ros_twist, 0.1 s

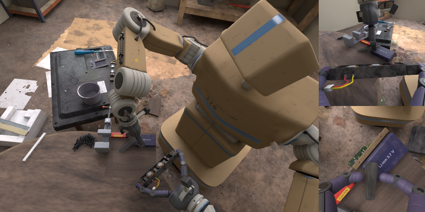R 483 -149 528, -10 14 -99, 0 99 14, 27, tips 0 -23 130, 0 21 131. L 492 -3 586, 1 -91 -40, -100 -1 0, 126, tips 0 88 137, 0 -85 138. Camera 624 52 1121, -45 -37 -82, -76 64 13

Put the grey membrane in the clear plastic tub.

right_twist: {linear: {x: -0.002, y: 0.006, z: -0.016}, angular: {x: 0.00, y: 0.00, z: 0.00}}
right_gripper: {position: 0.028}
right_thumb: {thumb_x: 0.000, thumb_y: 0.000, thumb_z: 0.000}
right_index: {index_x: 0.000, index_y: 0.000, index_z: 0.000}
left_twist: {linear: {x: 0.000, y: 0.000, z: 0.000}, angular: {x: 0.00, y: 0.00, z: 0.00}}
left_gripper: {position: 0.126}
left_thumb: {thumb_x: 0.000, thumb_y: 0.000, thumb_z: 0.000}
left_index: {index_x: 0.000, index_y: 0.000, index_z: 0.000}
